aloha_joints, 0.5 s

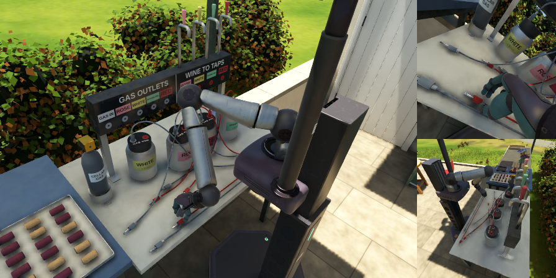R joints -30 84 45 118 54 -81 -17, 246 318 41, 0 5 -100, 100 -2 0, 19, tips 15 30 124, 24 64 125, 7 64 125, -10 40 66, -21 39 60. Torso joints 768. Base. Camera -287 766 993, 53 -57 -62, -70 -71 5
[-0.521, 1.461, 0.788, 2.064, 0.934, -1.422, -0.301, 0.20, 0.015, 0.030, 0.124, 0.024, 0.064, 0.125, 0.007, 0.064, 0.125, -0.010, 0.040, 0.066, -0.021, 0.039, 0.060, 0.768, 0.000, 0.000, 0.000]

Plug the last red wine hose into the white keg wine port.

[-0.524, 1.492, 0.756, 2.026, 0.907, -1.401, -0.294, 0.20, 0.015, 0.030, 0.124, 0.024, 0.064, 0.125, 0.007, 0.064, 0.125, -0.010, 0.040, 0.067, -0.021, 0.039, 0.060, 0.768, 0.000, 0.000, 0.000]
